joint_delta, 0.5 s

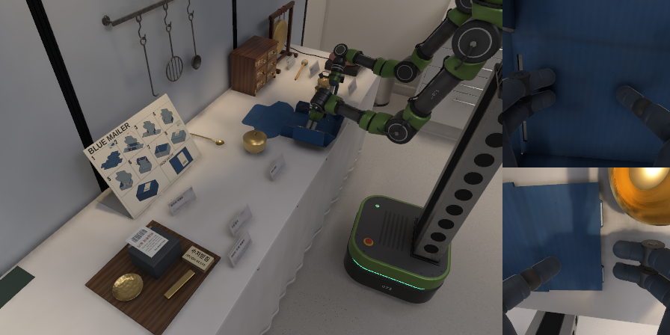R joints 18 17 74 46 -105 77, 540 -275 26, 0 13 -99, 2 -99 -13, 47, tips 0 -32 130, 12 32 131, -12 32 130. L joints -17 12 80 35 -72 99, 559 23 13, 19 2 -98, 2 -100 -2, 59, tips 0 38 137, 12 -37 139, -12 -38 138. Torso joints 618. Base. Camera 264 1371 1006, 30 -68 -67, -91 -41 1

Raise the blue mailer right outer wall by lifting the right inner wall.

R496507448493533472500t500500500i500500500m500500500 L499501480502516489508t500508502i500500500m500499503 T499 B500500500
